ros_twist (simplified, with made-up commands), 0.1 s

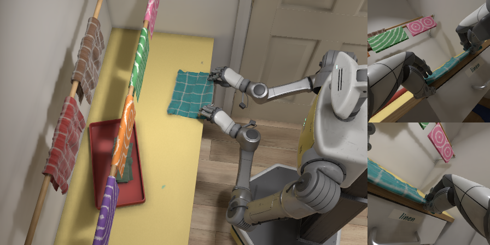R 522 -351 771, 74 -21 -64, 62 -18 77, 0, tips 17 41 135, 25 56 136, 7 56 136, -12 52 131. L 501 -162 769, 72 -26 -64, -61 22 -77, 35, tips 14 -25 134, 25 -76 135, 7 -76 135, -12 -76 132. Base. Camera 349 765 2441, 13 -46 -88, -96 -27 0

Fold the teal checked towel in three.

right_twist: {linear: {x: 0.000, y: 0.000, z: 0.000}, angular: {x: 0.00, y: 0.00, z: 0.00}}
right_gripper: {position: 0.000}
right_thumb: {thumb_x: 0.000, thumb_y: 0.000, thumb_z: 0.000}
right_index: {index_x: 0.000, index_y: 0.000, index_z: 0.000}
right_middle: {middle_x: 0.000, middle_y: 0.000, middle_z: 0.000}
right_ring: {ring_x: 0.000, ring_y: 0.000, ring_z: 0.000}
left_twist: {linear: {x: 0.017, y: 0.006, z: -0.013}, angular: {x: 0.00, y: 0.00, z: 0.00}}
left_gripper: {position: 0.034}
left_thumb: {thumb_x: 0.000, thumb_y: 0.000, thumb_z: 0.000}
left_index: {index_x: 0.000, index_y: 0.000, index_z: 0.000}
left_middle: {middle_x: 0.000, middle_y: 0.000, middle_z: 0.000}
left_ring: {ring_x: 0.000, ring_y: 0.000, ring_z: 0.000}
cmd_vel: {linear: {x: 0.000, y: 0.000}, angular: {z: 0.00}}
